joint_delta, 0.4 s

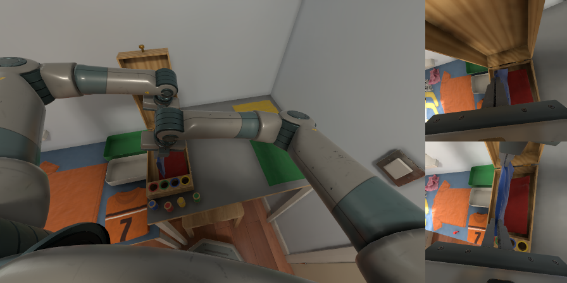R joints 70 -7 -86 106 55 -80 90, 426 279 154, 15 43 -89, 36 -86 -35, 9. L joints 89 46 -102 111 -115 98 -94, 601 353 154, 16 43 -89, 36 -86 -35, 2. Torso joints 905. Base. Head 10 52. Camera 131 16 675, 60 11 -79, 17 -98 0

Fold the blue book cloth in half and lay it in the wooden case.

R492502496497494509493495 L494498496498492498502498 B500500500 E499500
